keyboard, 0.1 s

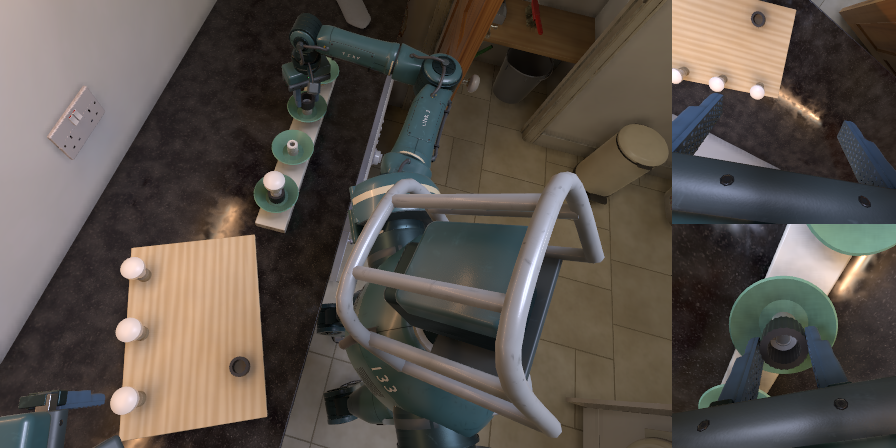R -24 794 697, 0 100 2, -90 1 -43, 40. L -212 428 -80, 0 100 0, 13 0 -99, 110. Base. Camera 903, 6 92 39, 100 -7 0

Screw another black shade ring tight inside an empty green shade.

R> f6 x4
